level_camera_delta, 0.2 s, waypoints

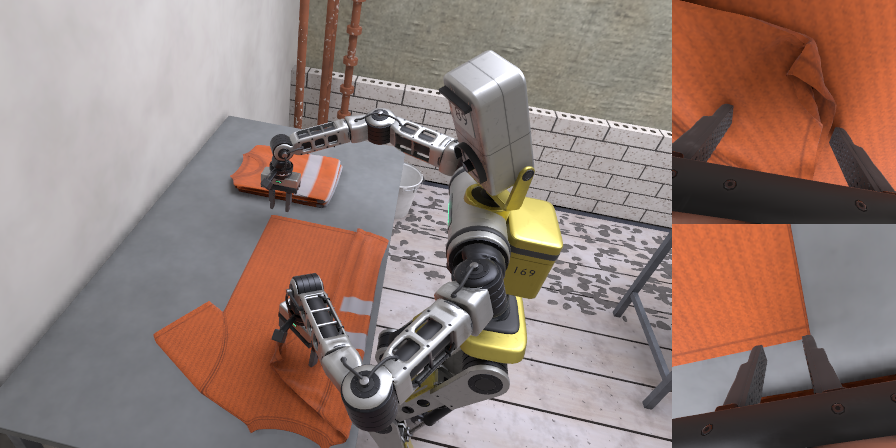R -82 920 1188, 0 100 0, -98 0 20, 38. L 6 959 700, -4 100 4, -68 -6 73, 100. Base. Camera 1778, 6 63 77, 99 -10 0

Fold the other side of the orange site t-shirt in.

R489503502500500500500 L497500503500500500499 B500500500
